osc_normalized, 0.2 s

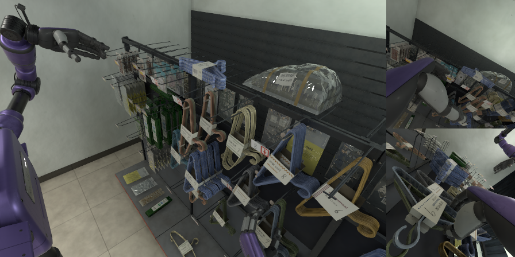R 915 -614 1308, 99 10 2, -10 98 15, 63, tips 26 44 217, 37 134 219, 7 133 219, -21 132 213, -48 142 191. L 560 356 1943, 44 -76 -48, -86 -51 2, 164, tips 29 13 217, 38 -188 216, 5 -167 220, -22 -182 213, -49 -181 180. Camera 294 -831 2247, 50 65 -57, 79 -61 0

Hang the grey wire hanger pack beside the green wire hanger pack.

[0.000, 0.000, 0.000, 0.000, 0.000, 0.000, 0.42, 0.000, 0.000, 0.000, 0.000, 0.000, 0.000, 0.000, 0.000, 0.000, 0.000, 0.000, 0.000, 0.000, 0.000, 0.000, 0.000, 0.000, 0.000, 0.000, 0.000, 0.000, -0.70, 0.008, -0.083, 0.007, 0.000, 0.000, 0.000, 0.013, 0.067, -0.008, 0.000, 0.000, 0.000, 0.000, 0.000, 0.000]
